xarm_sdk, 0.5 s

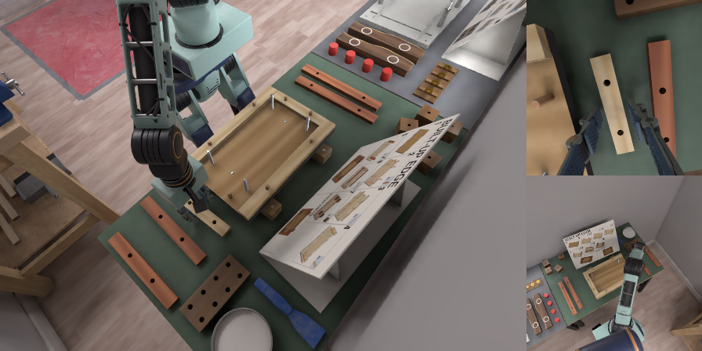R 401 -382 39, 0 0 -100, 7 -100 0, 44. Base. Camera 734 -465 706, -35 34 -87, 75 66 -5
arm.set_servo_cartesian([401.4, -382.0, 38.5, -179.8, 0.2, 3.9])
arm.set_gripper_position(271)
base.move(0.0, 0.0, 0.0)

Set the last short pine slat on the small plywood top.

arm.set_servo_cartesian([401.2, -381.7, 23.1, -179.9, 0.1, 3.9])
base.move(0.0, -0.3, 0.0)
